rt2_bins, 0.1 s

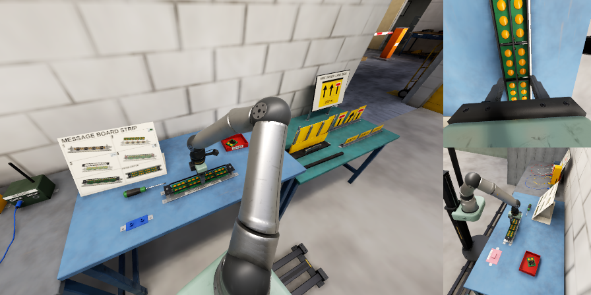R 486 -121 58, 0 -1 -100, -98 19 0, 55. Base. Camera 0 100 713, 61 -44 -66, -59 -81 0

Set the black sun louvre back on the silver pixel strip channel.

0 128 128 128 128 128 128 102 128 128 128
